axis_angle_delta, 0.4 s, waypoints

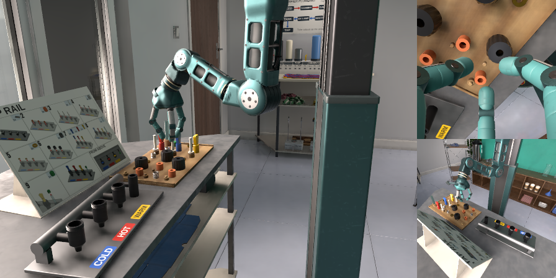R 373 -135 122, 0 0 -100, -100 7 0, 32, tips 0 -25 152, 21 12 152, -21 12 152. Base. Camera 43 930 439, 18 -94 -29, -98 -18 -3

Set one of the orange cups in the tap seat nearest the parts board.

position: -1.5 6.3 -5.8; rotation: 0.05 0.02 1.00 3.5; gripper: 3.5; thumb: 0.0 0.0 0.0; index: 0.1 0.1 0.0; middle: -0.1 0.1 0.0
